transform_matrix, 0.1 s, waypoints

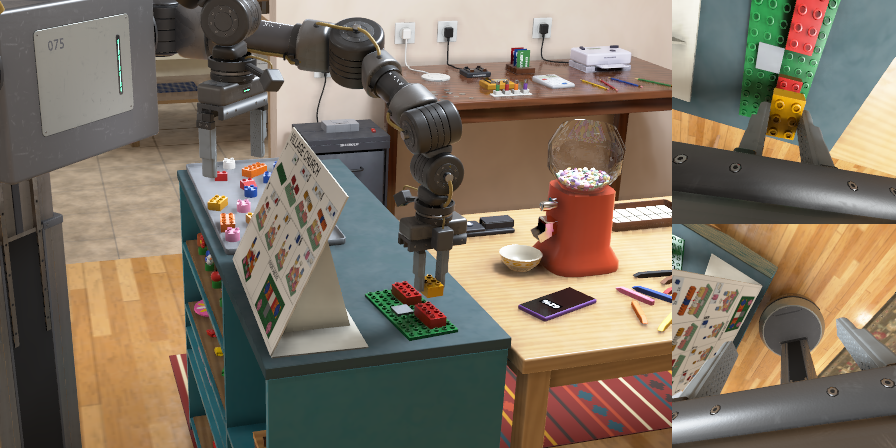R 456 -39 362, 0 0 -100, 0 -100 0, 110. L 636 288 81, -1 0 -100, 60 80 -1, 30. Base. Camera 1295 -1184 803, -47 81 -36, 86 51 2
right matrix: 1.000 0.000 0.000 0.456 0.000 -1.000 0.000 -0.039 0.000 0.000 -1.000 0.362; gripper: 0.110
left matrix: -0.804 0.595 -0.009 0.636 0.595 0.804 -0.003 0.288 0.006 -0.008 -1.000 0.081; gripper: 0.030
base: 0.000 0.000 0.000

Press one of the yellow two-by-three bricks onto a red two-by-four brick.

right matrix: 1.000 0.000 0.000 0.456 0.000 -1.000 0.000 -0.038 0.000 0.000 -1.000 0.363
left matrix: -0.805 0.593 -0.006 0.642 0.593 0.805 -0.001 0.284 0.004 -0.004 -1.000 0.076; gripper: 0.000
